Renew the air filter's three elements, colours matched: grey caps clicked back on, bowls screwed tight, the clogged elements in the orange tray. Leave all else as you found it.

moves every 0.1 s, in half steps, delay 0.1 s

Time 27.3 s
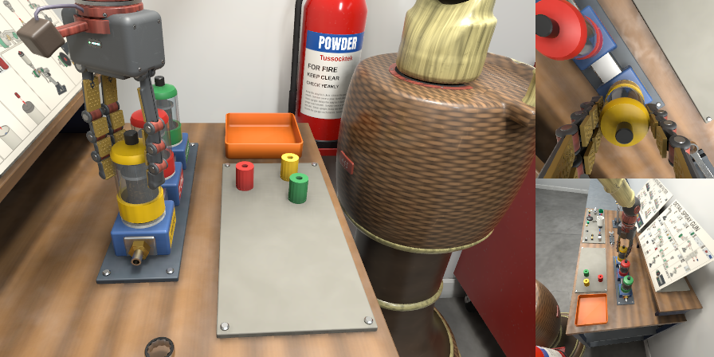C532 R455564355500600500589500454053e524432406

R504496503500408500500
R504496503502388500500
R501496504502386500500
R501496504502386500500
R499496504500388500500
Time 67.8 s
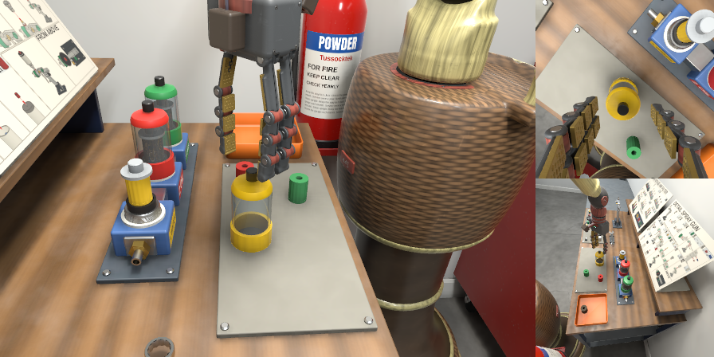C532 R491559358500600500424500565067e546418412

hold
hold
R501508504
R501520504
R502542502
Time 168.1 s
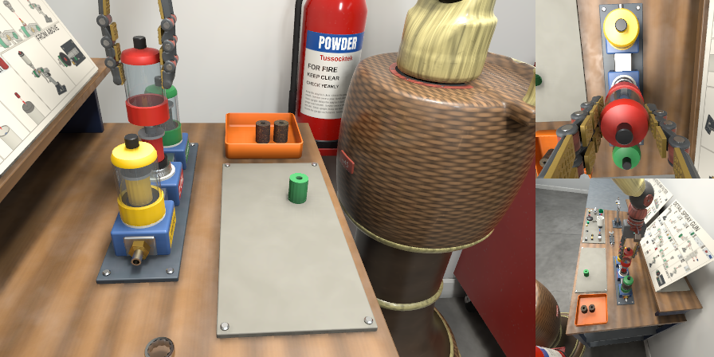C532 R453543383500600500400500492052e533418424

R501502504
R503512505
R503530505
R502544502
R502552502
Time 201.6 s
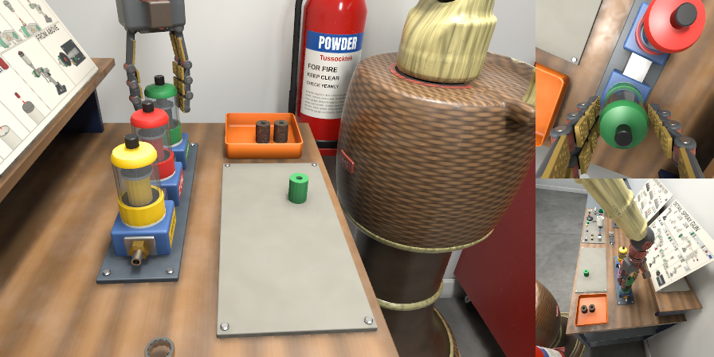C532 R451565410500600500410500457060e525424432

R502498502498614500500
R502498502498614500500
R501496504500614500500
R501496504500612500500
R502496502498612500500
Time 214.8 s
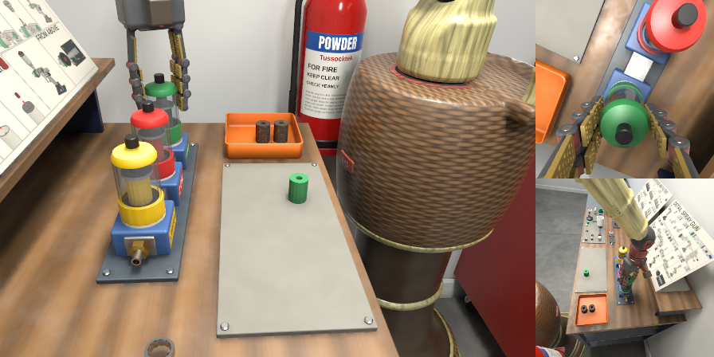C532 R451564411501600500421501438052e525424432

R502498498498394502510
R502498498498432502508
hold
hold
hold
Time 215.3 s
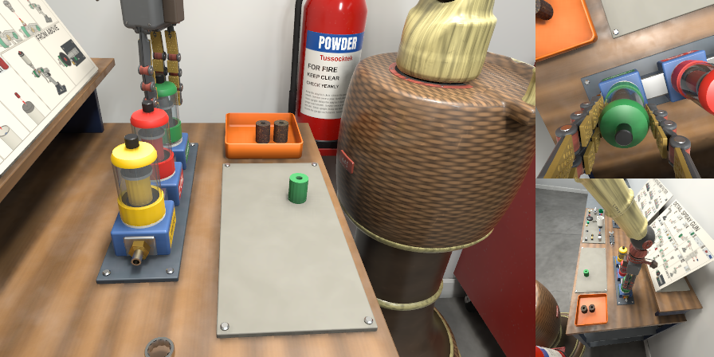C532 R451564410500600500482500402056e526424432

hold
R501496504500508500500
R501496504500546500500
R502496502500586500500
R502496502498608500500
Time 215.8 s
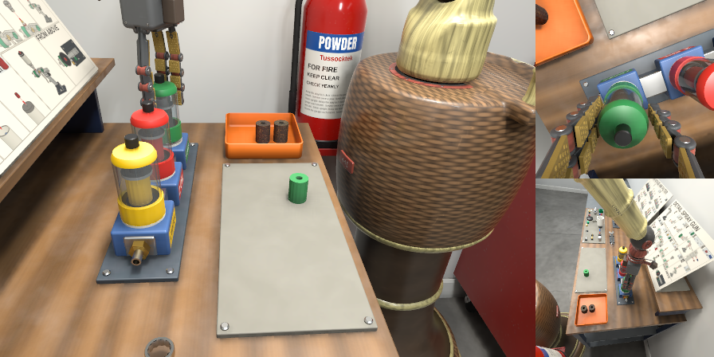C532 R451564410500600500469500405060e526424432

R502498502498614500500
R501498504500614500500
R501498504500614500500
R502496502500614500500
R502496502498614500500
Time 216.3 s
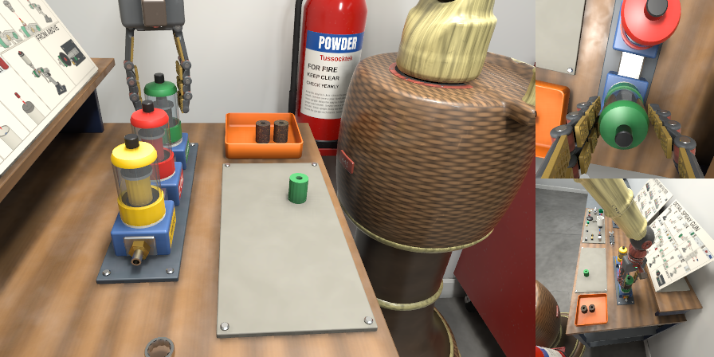C532 R451565410500600500403500476060e526424432

R502496502498612500500
R501496504498612500500
R502498502500614498500
R502498502500614498500
R502498502498612500500
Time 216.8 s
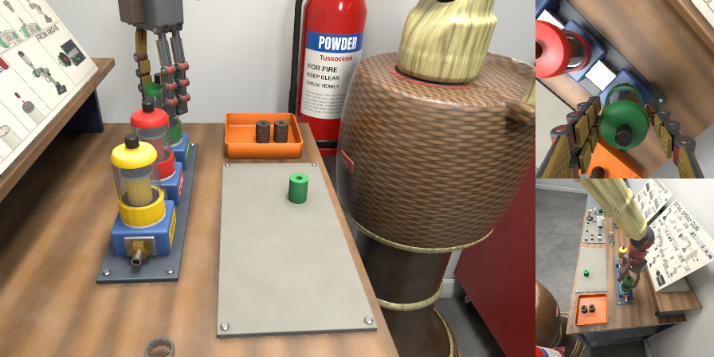C532 R451564410500600500429500571060e526424432

R504496503498612500500
R504496503500614500500
R502496502500614500500
R502496502498614500500
R504496503498614500500
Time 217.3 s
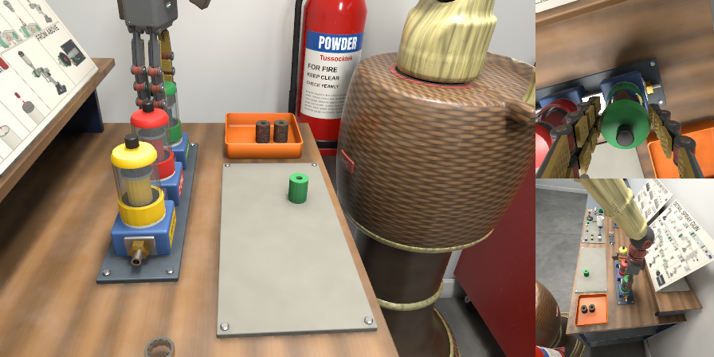C532 R451565410500600500534500594060e526424432

R504498503500612500500
R502498502500612500500
R502496500498614500500
R502496500498614500500
R502496502498614500500
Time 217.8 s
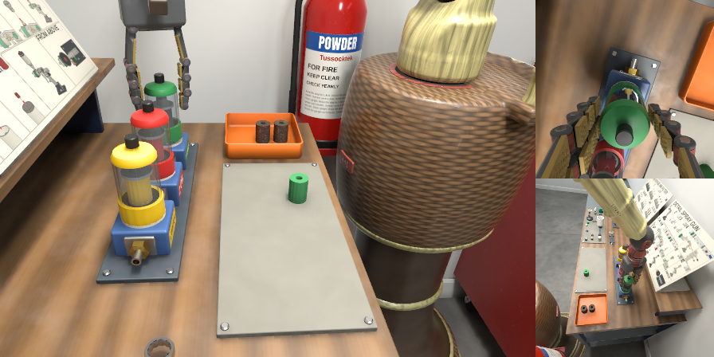C532 R451565410500600500596500529060e526424432

R502498502500612500500
R500498502500612500500
R500498500498606500500
R502496502498568500500
R504496503500526500500
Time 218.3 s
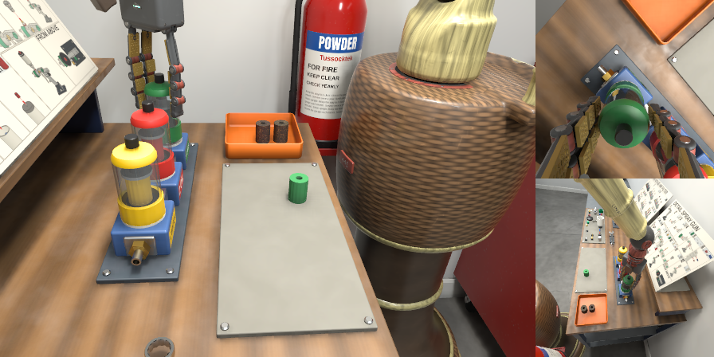C532 R451565410500600500576500435060e526424432

R502496502
R502496502500500500481
hold
hold
hold
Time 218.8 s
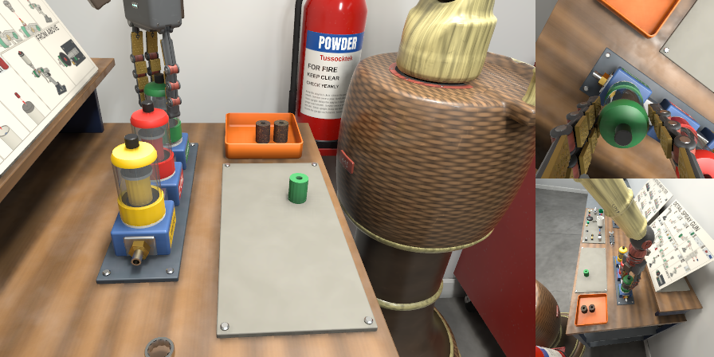C532 R451564410500600500567500426060e526424432

hold
R502498500
hold
hold
hold
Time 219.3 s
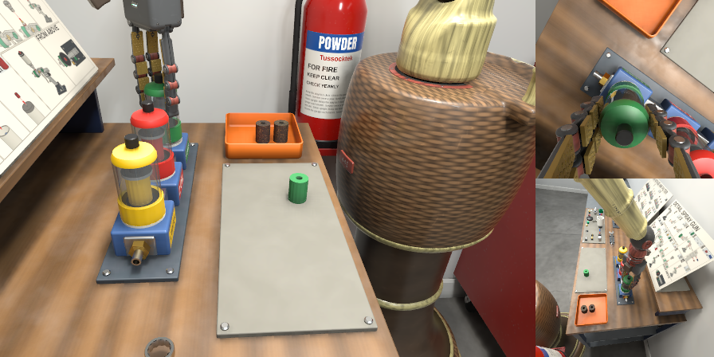C532 R451564410500600500567500426053e526424432

hold
R502498500500454500500
R502498500500410500500
R502498502500390502500
R502496502500388502500
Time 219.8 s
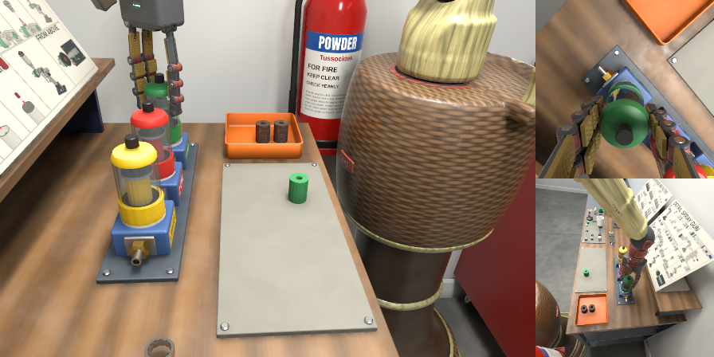C532 R451564410500600500587500450052e526424432

R502496502500388502500
R502496502500388502500
R502496502500388502500
R502496502500388502500
R500496502500388502500
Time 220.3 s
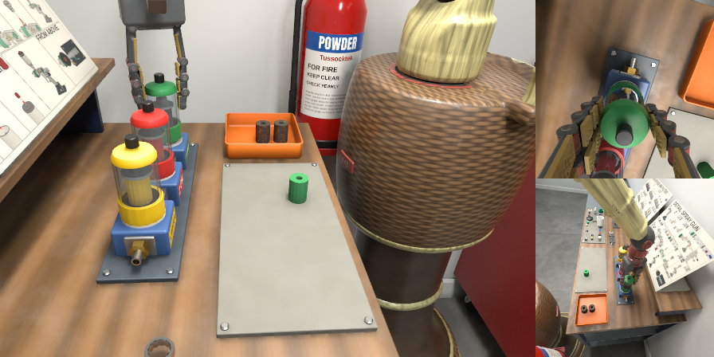C532 R451564410501600500588499547052e526424432

R500496502500388502500
R500496502500388502500
R500496502500388502500
R500496502500388502500
R498496502500390502500
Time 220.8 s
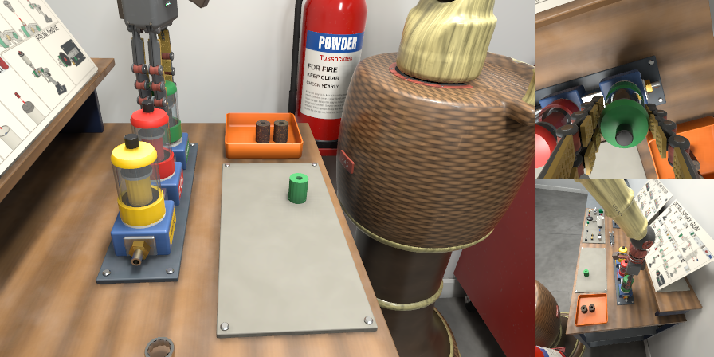C532 R451564411501600500506500600052e526424432

R498494500500390502500
R498494500500388502500
R498494500500388502500
R498494500500388502500
R498494500498388502500
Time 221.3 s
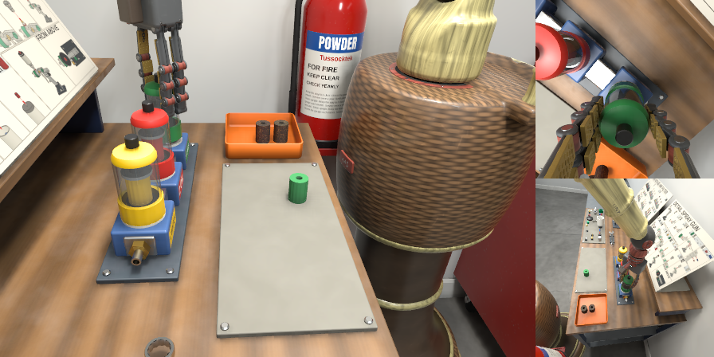C532 R451564411501600501419500558052e526424432

R500494498498396502500
R500492498500434502500
R500490500500474502500
R500490500
hold
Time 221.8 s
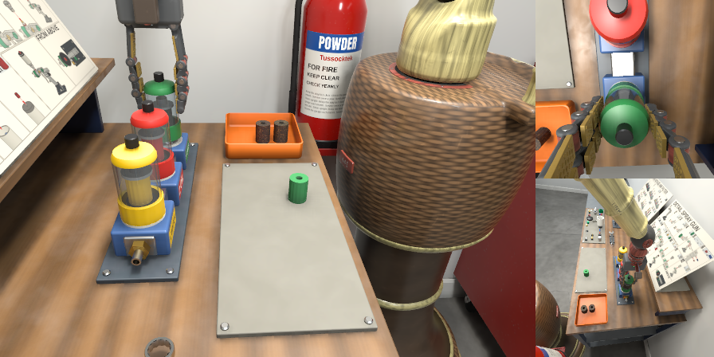C532 R451563410500600501400501492052e526424432

hold
hold
hold
R502484502500508500500
R502466502500516500500
R502440502498520500500
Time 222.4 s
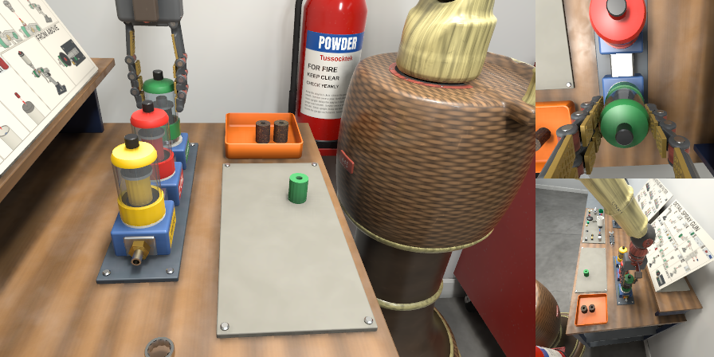C532 R451562410500600500400500494052e527423432

R506424503498520500500
R504416503500520500500
R506424503500520498500
R514444498500520498500
R529466494500518500500
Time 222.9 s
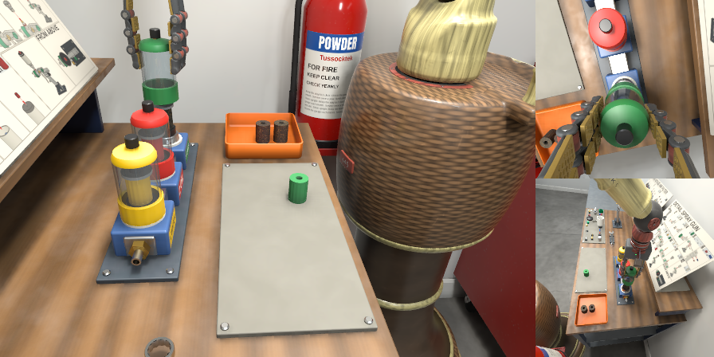C532 R452545410500600500401500512052e536417435

R552492487500518500500
R571512484500520500500
R586534480500520498500
R586548478498520500500
R584562480498518498500
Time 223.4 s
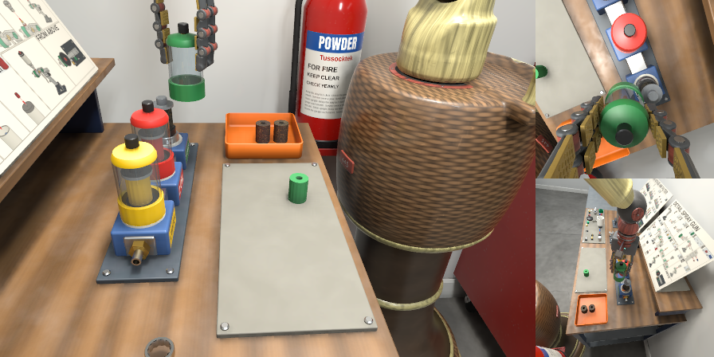C532 R466545406500600500404499529052e546413435

R577570481498518498500
R569578484498520498500
R561582486498520500500
R544576492498520500500
R527566496498518500500
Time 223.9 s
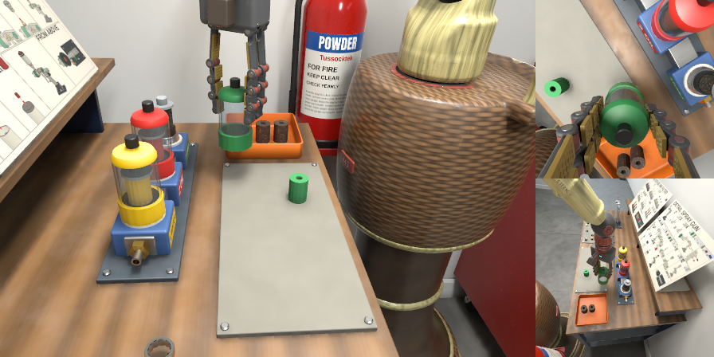C532 R485564401500600500411500546052e547416431

R514548500498518500500
R506530503500520500500
R502514502500520500500
R502510502500518500515
R502504502500512502500
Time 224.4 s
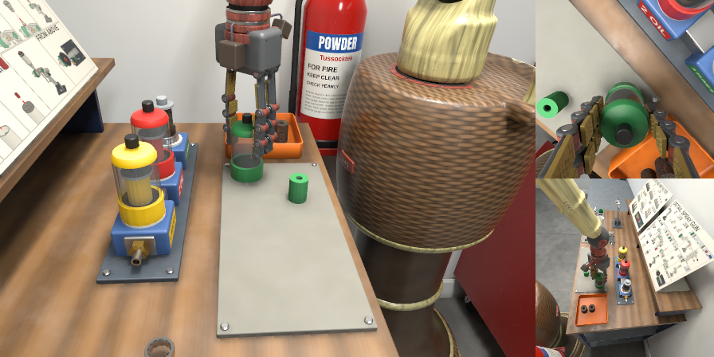C532 R488576400501600500421500561052e541421427

hold
hold
hold
hold
hold
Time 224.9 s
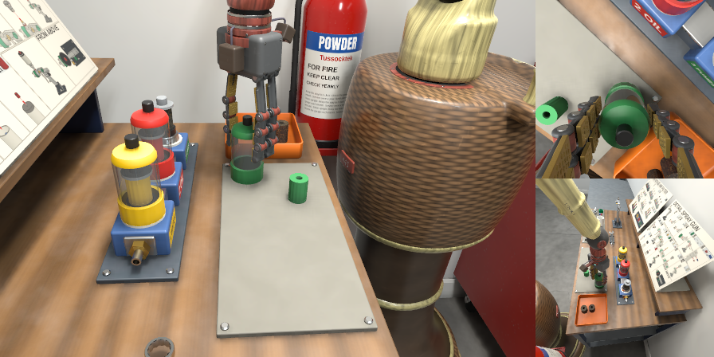C532 R488577400500600500424500565062e540421427

hold
hold
hold
R500484502500510500500
R502466502500518500500
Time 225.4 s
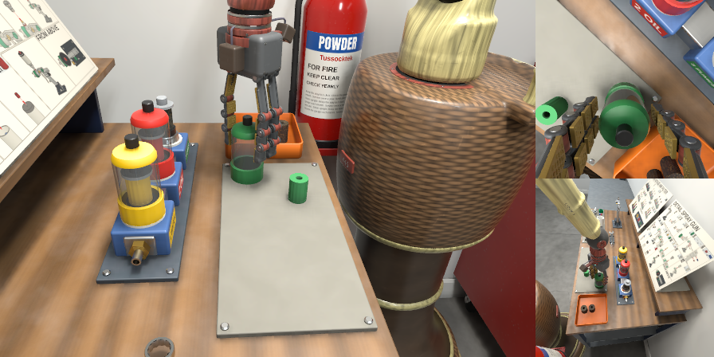C532 R488577400500600500424500565067e541421427

R502440502498522500500
R501422504498524500465
R497416504500526500500
R491422505500524498500
R472436510500524498500
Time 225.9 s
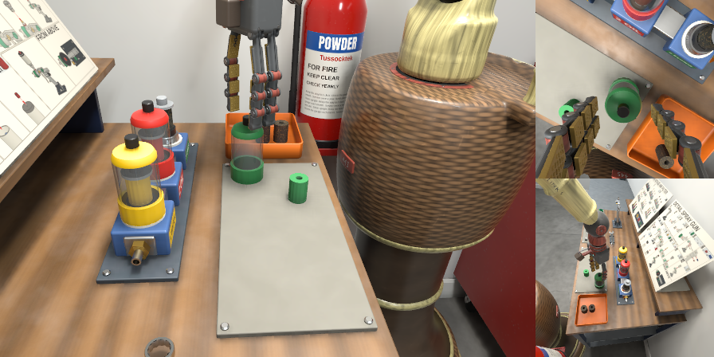C532 R488559400499600500442500581066e552413433

R447446517500524498500
R422460523500524498500
R405472529500524500500
R396490534502524500500
R398504534502524500500
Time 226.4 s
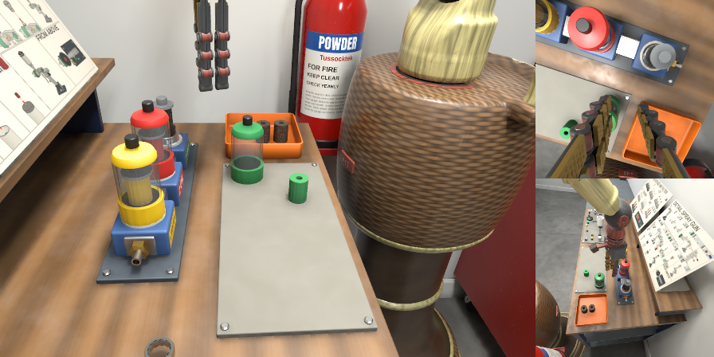C532 R470550405501600499459501591032e547413434

R413520528500524502500
R430530522500524502500
R459536516502522502500
R480536509502522502500
R495530503499524504500
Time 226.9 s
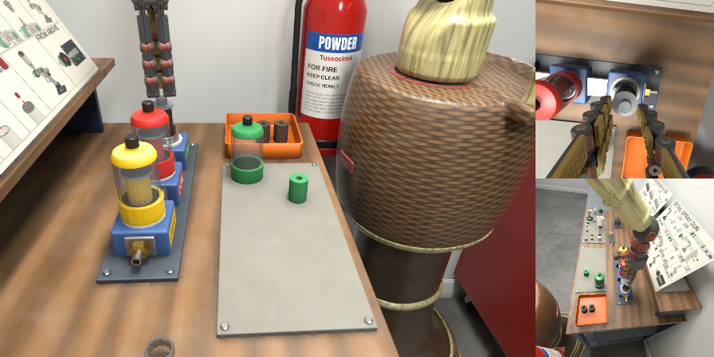C532 R451557411501600500479500598032e530421433

R502518500500522502500
R504508501500514502500
hold
R502498502
R502496502500500500475
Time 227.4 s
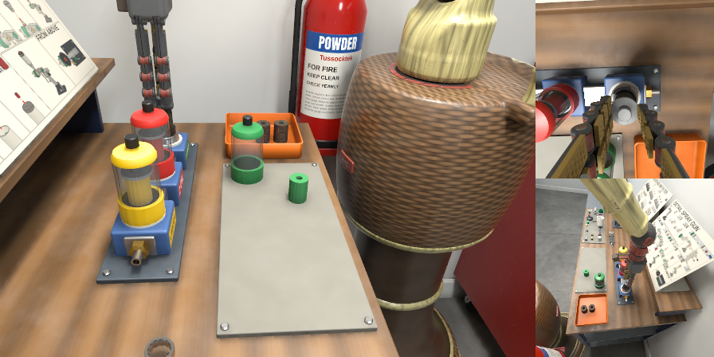C532 R451561411500600500492500600032e527423432

hold
hold
hold
hold
hold
hold
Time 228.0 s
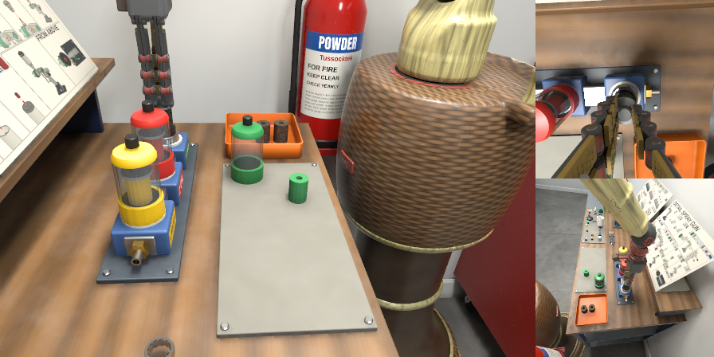C532 R451561411500600500492500600017e527423432

hold
hold
hold
R502492502
R502484502
R502472502
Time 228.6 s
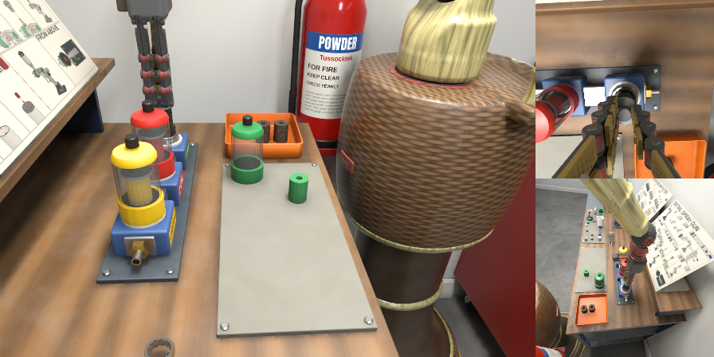C532 R451561411500600500492500600016e527423432

R504462501
R513458492
R527454478
R551458457
R569470439
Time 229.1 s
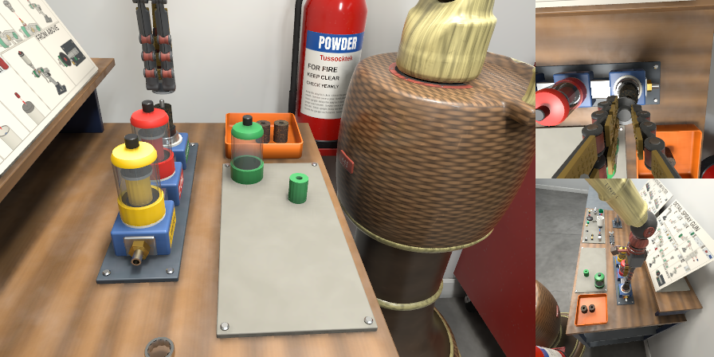C532 R453553408500600500492500600016e533419433

R581488431
R581506427
R579528428
R574544434
R567562443
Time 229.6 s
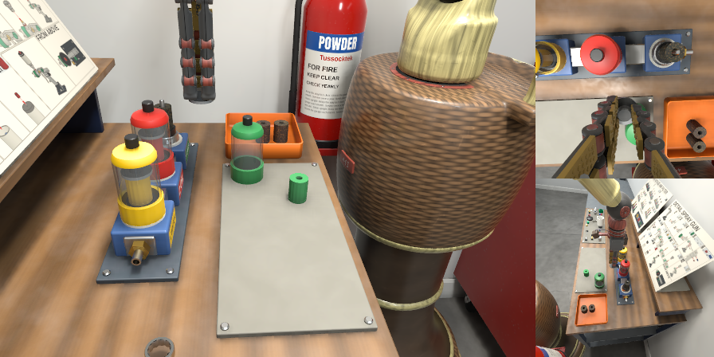C532 R473552390499600501492499600016e544415428

R558576450
R546592462
R534598473
R522596485
R511584495
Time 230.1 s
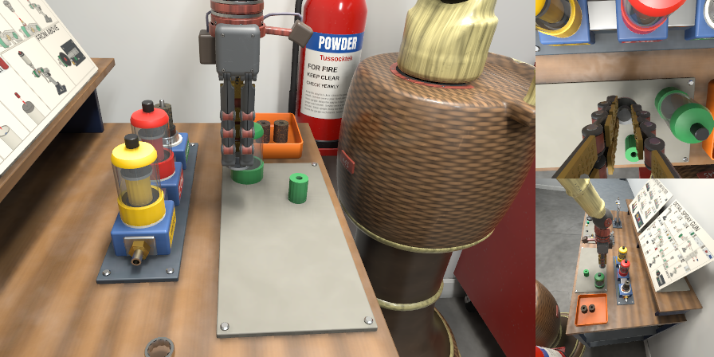C532 R486573378500600501492499600016e540422417

R506560501
R504538503
R502520502
R502512502498500500516
hold
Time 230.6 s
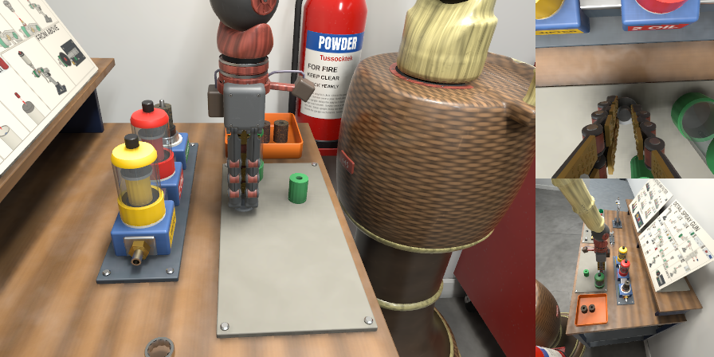C532 R488587377500600500492500600016e533430411

R500500502500500500500
hold
hold
hold
hold
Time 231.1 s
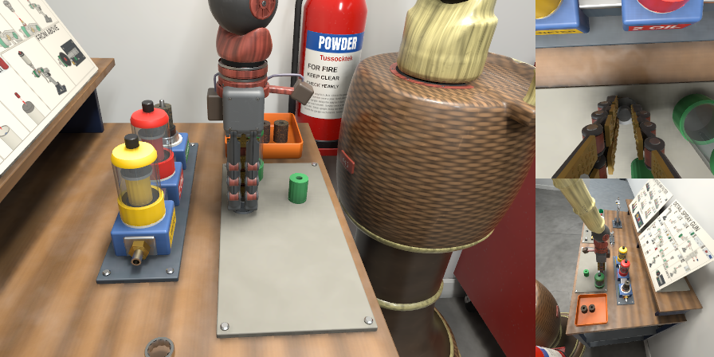C532 R487588377500600500492500600017e532430411

hold
hold
hold
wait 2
R502484502500500500511
R501468504
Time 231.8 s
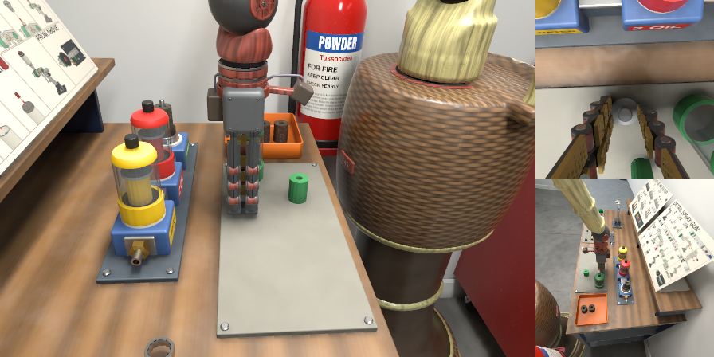C532 R487588377500600500492500600032e532431411

R501440504
R499418506
R490400511
R483394520
R472394528
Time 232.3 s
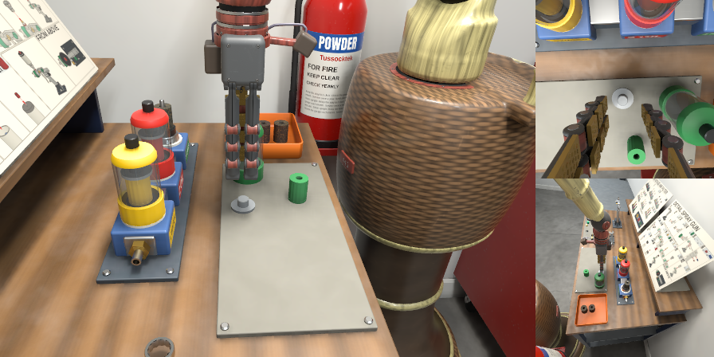C532 R486570378500600500492500600043e540422418

R460402537
R449416549
R437432560
R427454570
R423476576
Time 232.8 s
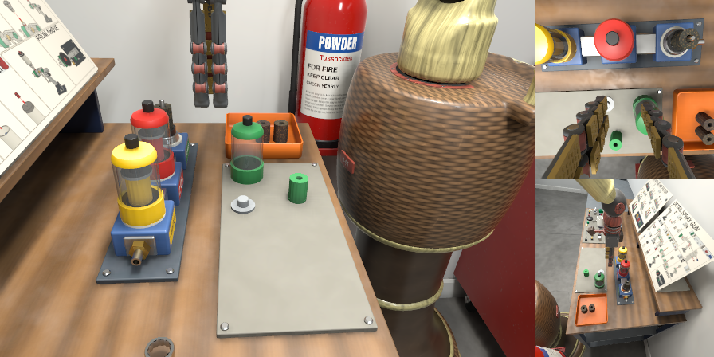C532 R474549389500600499492501600043e546414428

R420498578
R423518576
R432538567
R446552555
R467560536
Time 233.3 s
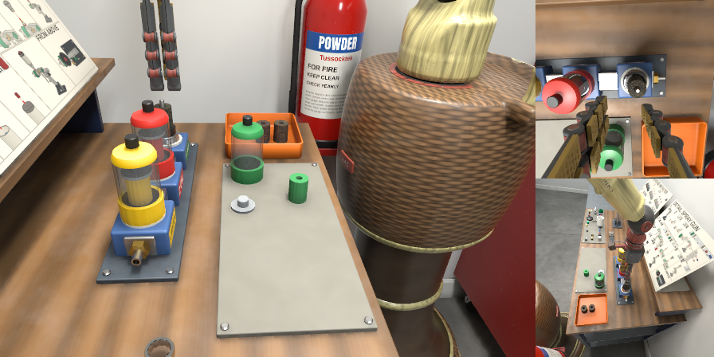C532 R454553407501600499492501600043e535418433

R485560518
R497556508
R501550504
R502536502
R502520502
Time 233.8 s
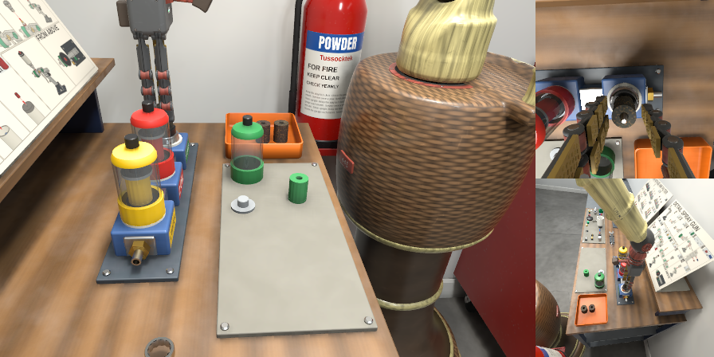C532 R451568411501600500492500600043e524425432

R502506502
R502500502
hold
R502498502500500500473
hold
hold
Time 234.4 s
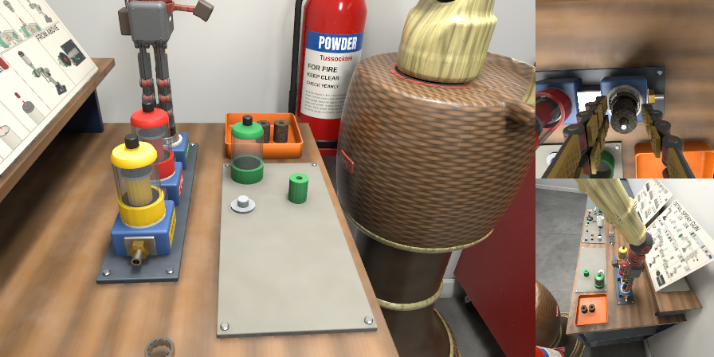C532 R451570411500600500492500600043e523426431

hold
hold
hold
hold
hold
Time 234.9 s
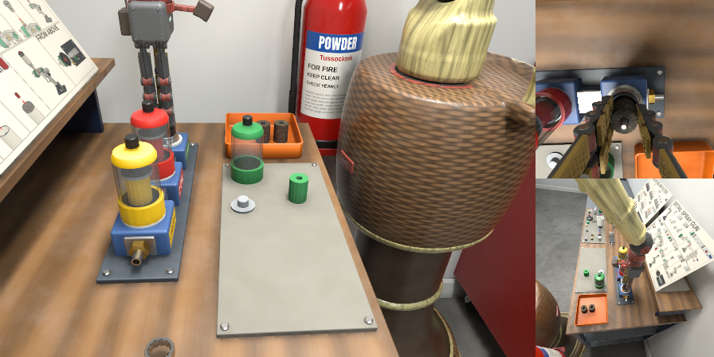C532 R451570411500600500492500600028e523426431

hold
hold
hold
hold
R502484502
R502468502
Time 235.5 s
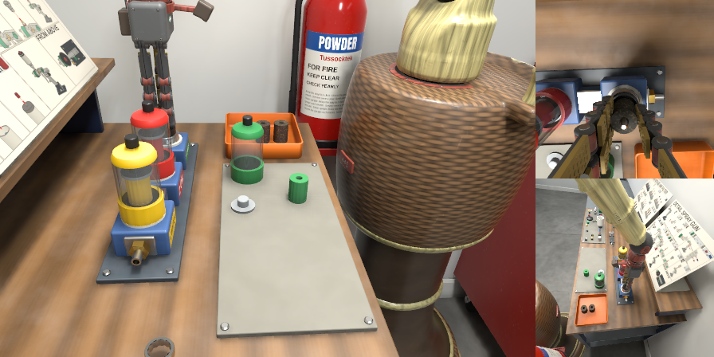C532 R451570411501600500492500600028e523426431

R502446502
R502434502500498500500
R504432503
R507444507
R522458517500500500500
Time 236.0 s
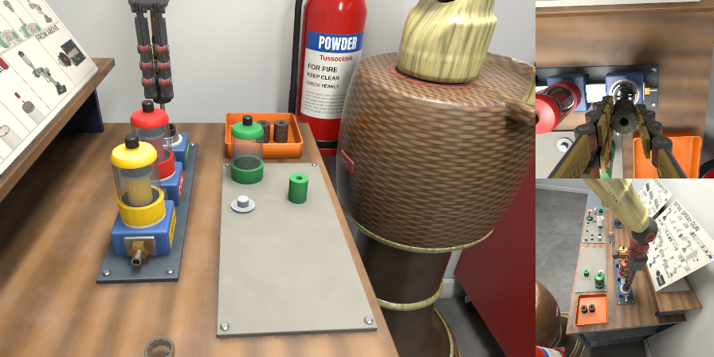C532 R451556411500600500491500600028e530421433

R538470530
R560486545
R575500557500498500500
R580520562
R576536559
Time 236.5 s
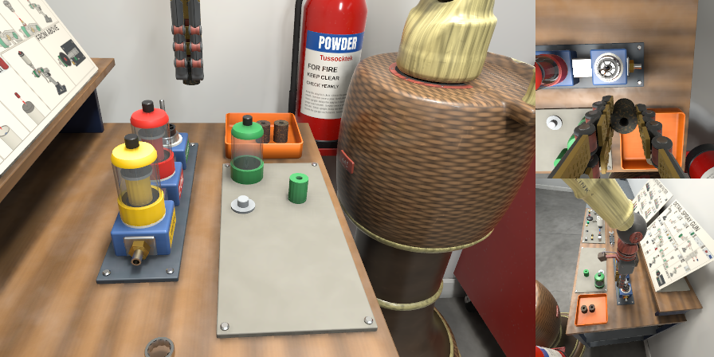C532 R465552421499600499490501599028e542415438

R571552555
R566562550
R555564542
R546560535502498498500
R531544523
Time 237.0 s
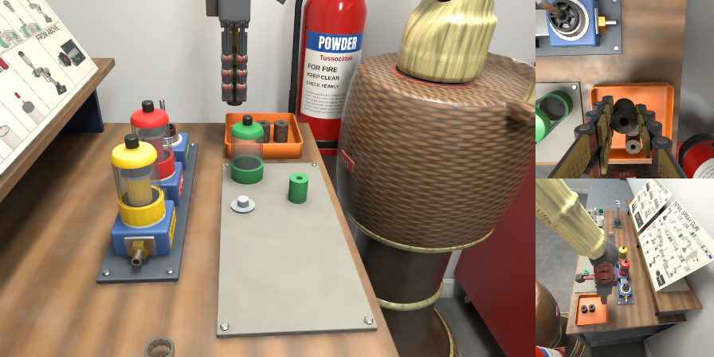C532 R481567433500600499490501599028e546415442

R520528513
R511512508
hold
hold
R500496500
hold
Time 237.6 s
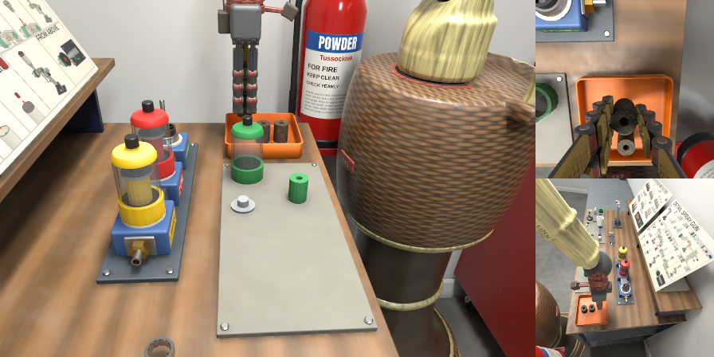C532 R485573436500600500489500599028e543417443

hold
R502498500
hold
R502498500
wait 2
R502510502
R502526502498500502500
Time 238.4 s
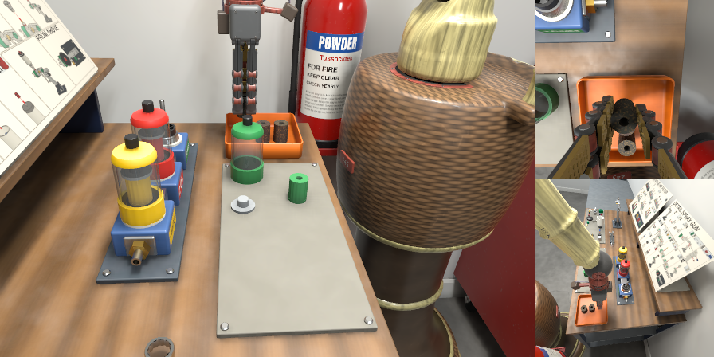C532 R485573435500600500489500599028e543418443

R500548502
R500556502
R502548500
R502530500
R504516501
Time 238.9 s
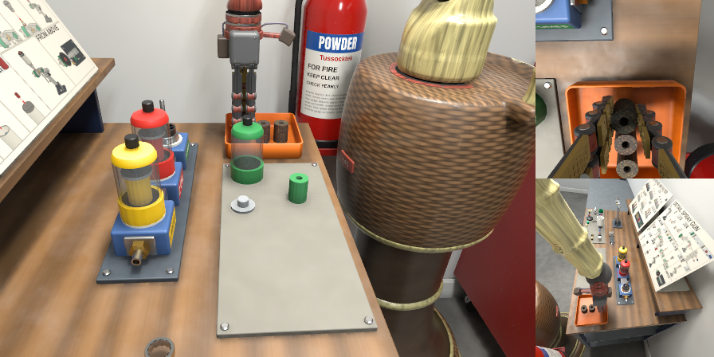C532 R484585435500600499489501599028e534424442

R504510503500500500513
hold
hold
hold
hold
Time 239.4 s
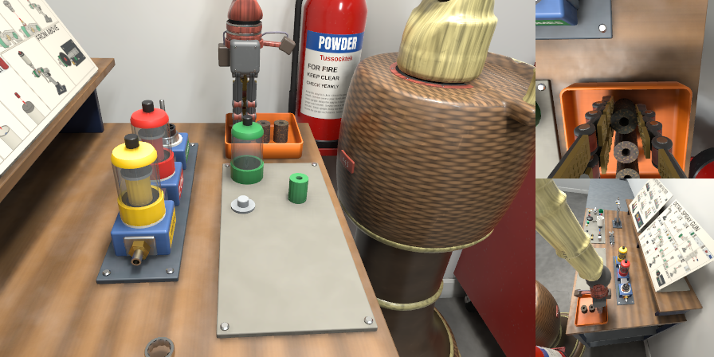C532 R485588435500600500489500599028e532425442

hold
hold
hold
R502484500
R502466500500500500503
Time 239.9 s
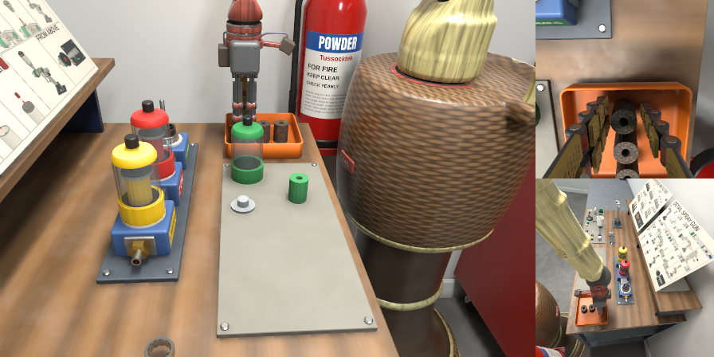C532 R485588435500600500489500599041e532425442

R502442498
R505422495
R513410478
R524408457500502500500
R533416436
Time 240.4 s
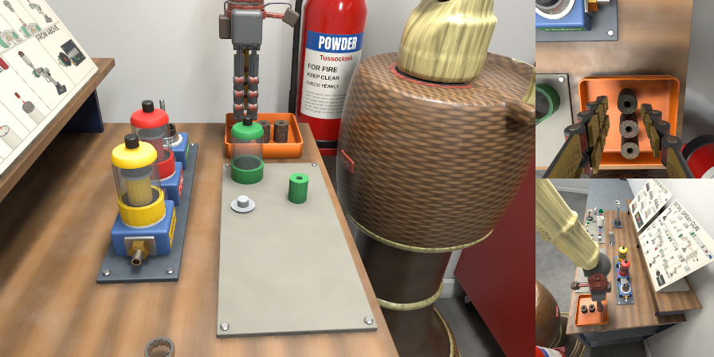C532 R486573433500600500489500599044e545417442

R538428421
R543444409
R546460404
R549482400
R551502400496502497500
